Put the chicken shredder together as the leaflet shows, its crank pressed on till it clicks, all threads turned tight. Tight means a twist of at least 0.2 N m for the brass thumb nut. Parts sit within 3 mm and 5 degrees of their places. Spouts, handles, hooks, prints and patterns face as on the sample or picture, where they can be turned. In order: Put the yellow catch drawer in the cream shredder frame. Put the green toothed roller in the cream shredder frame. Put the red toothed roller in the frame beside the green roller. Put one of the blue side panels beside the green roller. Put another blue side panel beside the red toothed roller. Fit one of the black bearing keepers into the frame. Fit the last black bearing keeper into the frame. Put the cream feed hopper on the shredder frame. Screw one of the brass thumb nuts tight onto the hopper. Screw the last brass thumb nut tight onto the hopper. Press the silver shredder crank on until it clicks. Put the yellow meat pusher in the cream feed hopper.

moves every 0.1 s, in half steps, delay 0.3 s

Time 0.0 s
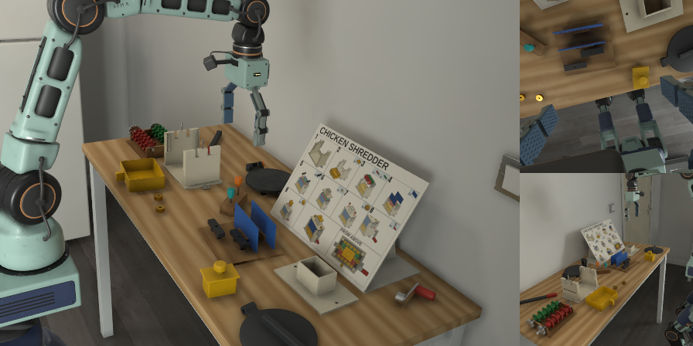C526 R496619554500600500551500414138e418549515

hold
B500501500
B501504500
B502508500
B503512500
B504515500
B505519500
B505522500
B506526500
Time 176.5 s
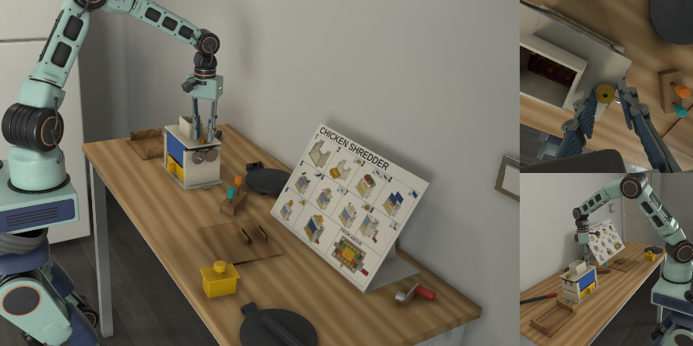C526 R466662657500600501598500480032e393559620

R500500500499388502500
R500500500500388500500
R500500500500390500500
R500500500500394500500
R499500502500412500500e508498489
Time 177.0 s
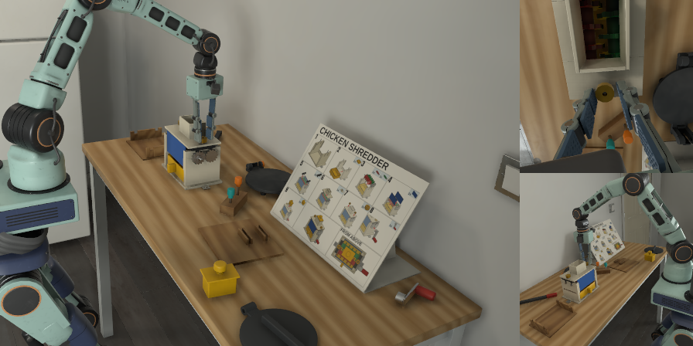C526 R466662657500600500567500575032e398557614

R498500499500436500500
R500500500500464500500
R500500500500486500468
hold
R500500500500506500500
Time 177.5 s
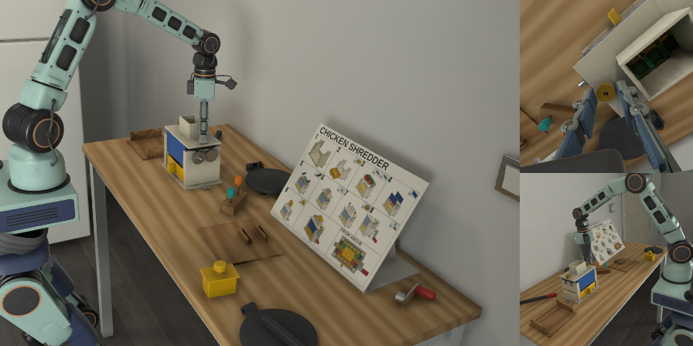C526 R466662657501600500486500599032e401556610

R500500500502528501500
R500500500500550500500
R502500501500578500500
R502500501500600500500e484504521
R502500501500608500500
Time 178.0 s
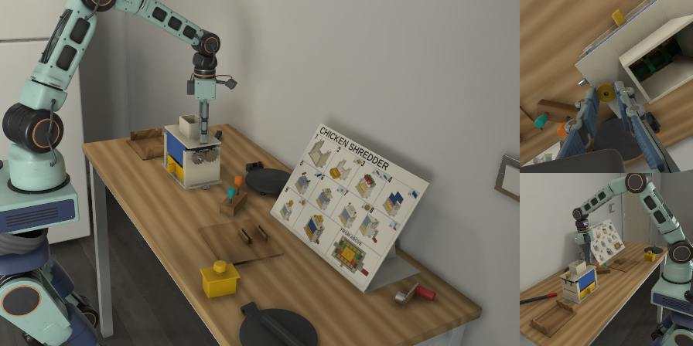C526 R466662656500600500489500599025e401556610

R500498503501610498500
R500498503501612498500
R503498502500614500500e482508524
R503498502500612500500
R503498502500610500500
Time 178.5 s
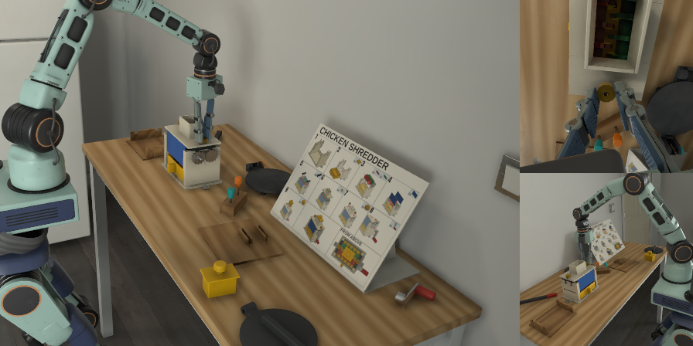C526 R466662656500600500570500572025e398557614

R503498502501612498500
R503498502501612498500e481510528
R504498501501612498500
R506498502501610498500
R506496502501612498500
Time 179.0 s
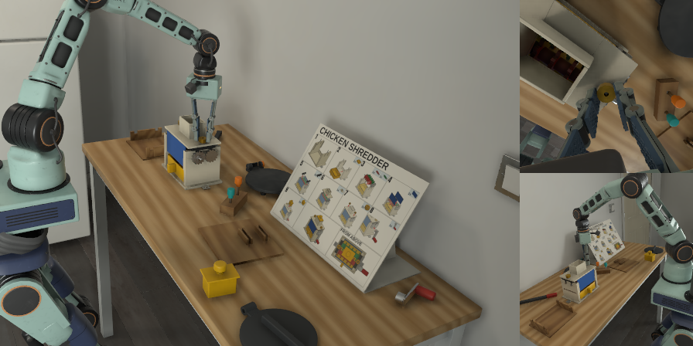C526 R466662656500600500597500476024e393559620

R506496502501612498500e479520532
R506496502501610498500
R506496502500612497500
R506496502500612497500
R507496500500612497500e480524533
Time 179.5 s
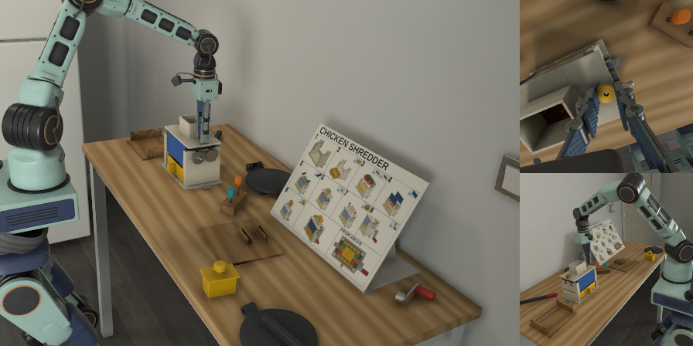C526 R465663656499600501528501404024e389563627

R507496500501612498500
R507494500501610498500e482530534
R507494500500612497500
R507494500500612497500
R507494500500612497500
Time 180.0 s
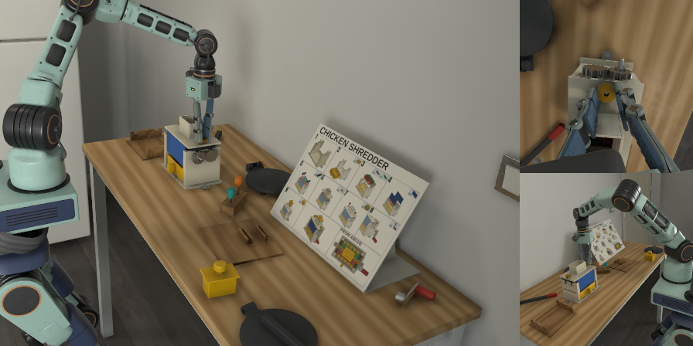C526 R465663657499600501431500428024e384569636

R506494499501612496500e484536531
R506494499501612496500
R504494501500612497500
R506494502501612498500e492536527
R506492502501608498500
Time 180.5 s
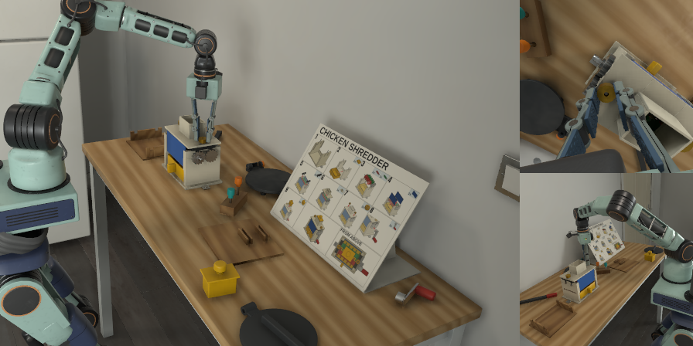C526 R465663657499600500403499524024e380578644

R506492502501588498500
R504492501501562496500
R504492501501534496500
hold
hold
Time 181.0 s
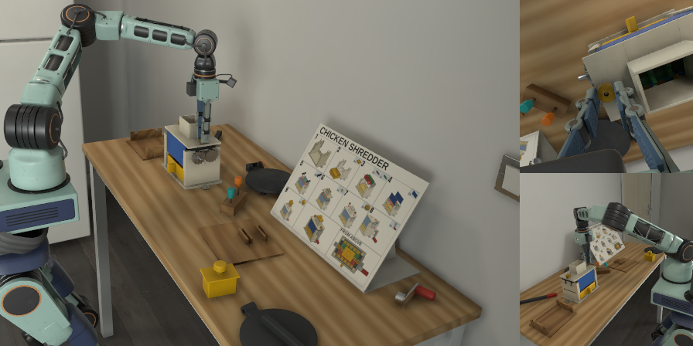C526 R466663656499600500465499594024e379586650

R500500500500500500500
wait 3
R503496500500496500510
R504494501500492500508
R504494501500474500500
R502498501500452500500
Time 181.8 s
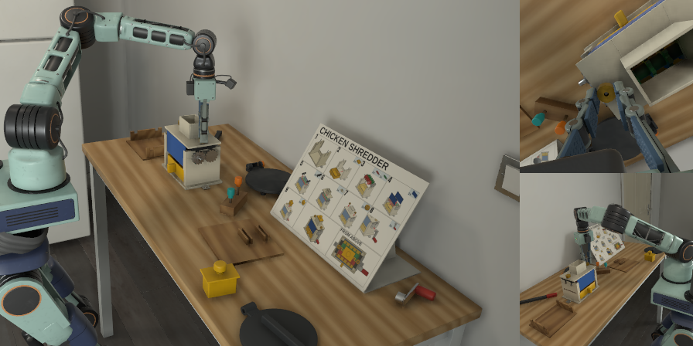C526 R466663656500600500480500598024e378587651

R500500500500424500500
R500500500498400499500e502472481
R498500499498390499500
R498500499498390499500
R500500500499390502500e511466473
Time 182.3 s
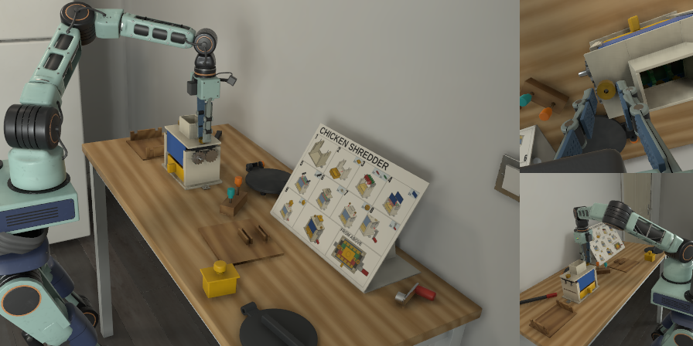C526 R466662657500600501447500585032e379583648

R500500500499390502500
R502502501500390500500
R500500500498390499500e511472473
R501500498498388499500
R500500500500388500500
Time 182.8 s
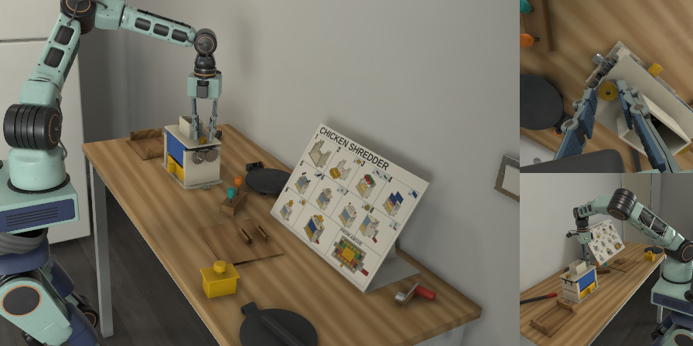C526 R466662657500600500400500497032e381574641

R501500498499390502500e517476470
R500500500497390500500
R499500502498388499500
R500500500500388500500e516480469
R498500499499390502500
